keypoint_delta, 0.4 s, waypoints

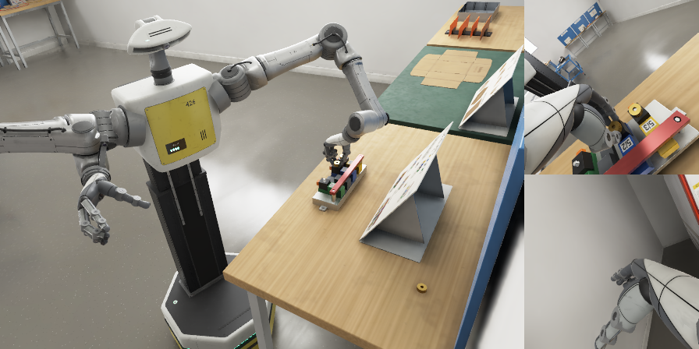R -350 508 619, 84 31 -44, -41 -17 -90, 104, tips 9 -10 133, 25 112 135, 7 113 135, -11 113 131. L 198 841 1237, 0 100 -1, 75 0 -67, 18, tips 16 -34 134, 26 -68 135, 7 -68 135, -11 -45 63. Base. Camera 935, -6 57 82, 99 11 0

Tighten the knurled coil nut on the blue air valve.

R499500500500499501500500500 L498500499471500503530500499t500490497i499505498m500504498r500499497 B500500500
